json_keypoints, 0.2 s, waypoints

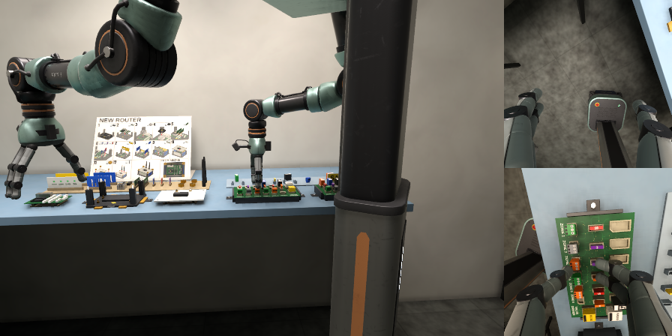R 297 -292 67, 0 0 -100, 53 -85 0, 33, tips 0 -31 149, 12 18 146, -12 18 146. L 546 238 155, 0 0 -100, 0 -100 0, 126, tips 0 75 145, 12 -74 147, -12 -74 147. Base. Camera -186 606 334, 48 -85 -21, -87 -49 -1
{"right": {"points": [296.7, -291.3, 187.2, 283.2, -269.2, 67.1, 310.9, -314.0, 67.2], "thumb": [0.0, -31.4, 149.0], "index": [11.5, 18.5, 146.4], "middle": [-11.5, 18.3, 146.3]}, "left": {"points": [545.9, 237.5, 274.9, 545.6, 164.7, 154.8, 545.6, 310.8, 155.0], "thumb": [0.0, 75.1, 145.4], "index": [11.5, -74.1, 146.5], "middle": [-11.5, -74.1, 146.5]}, "base": [0.0, 0.0, 0.000]}

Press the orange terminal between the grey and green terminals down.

{"right": {"points": [292.1, -307.5, 195.4, 278.1, -281.4, 75.2, 307.7, -334.8, 75.6], "thumb": [0.0, -30.4, 146.4], "index": [11.5, 25.4, 146.4], "middle": [-11.5, 25.2, 146.3]}, "left": {"points": [545.5, 237.8, 275.1, 545.1, 164.9, 155.0, 545.1, 311.0, 155.2]}, "base": [0.1, -0.2, -0.001]}
